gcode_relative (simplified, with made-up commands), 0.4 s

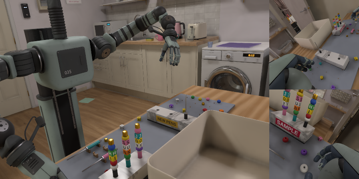R 567 -339 33, 0 43 -90, 100 -1 0, 17, tips 14 19 90, 14 60 92, 5 37 62, -8 34 55. L 470 266 218, -15 -31 -94, -90 43 1, 81, tips 13 10 103, 18 -89 104, 3 -89 105, -11 -90 102. Base. Camera 1002 -510 410, -66 68 -32, 74 67 -8

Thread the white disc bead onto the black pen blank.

T1 G91 G1 X1.0 Y2.4 Z-3.2 A0.0 B0.0 C0.0 S17.2
